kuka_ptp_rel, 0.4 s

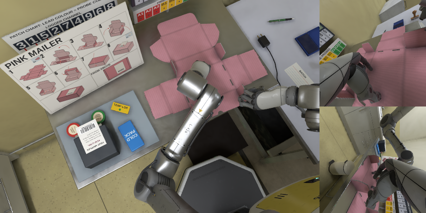R joints 3 49 -52 138 13 -43 -33, 429 -119 77, 67 7 -74, -5 100 5, 23, tips 15 23 122, 17 79 124, 7 47 81, -11 44 72. L joints 22 17 -43 107 23 -72 10, 557 10 17, 0 0 -100, -70 71 0, 47, tips 11 -7 133, 16 -93 134, 7 -47 80, -11 -43 71. Torso joints 884. Base. Camera 260 298 975, 26 -10 -96, -37 -93 0

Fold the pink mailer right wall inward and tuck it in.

R: PTP_REL {A1 5.66, A2 6.11, A3 1.82, A4 -0.77, A5 13.37, A6 2.82, A7 3.15}
R: GRIP(23.5)
L: PTP_REL {A1 0.07, A2 -0.04, A3 0.00, A4 -0.17, A5 0.05, A6 0.05, A7 -0.03}
L: GRIP(31.8)
L: SET_index({index_x 0.7, index_y -1.1, index_z -0.1})
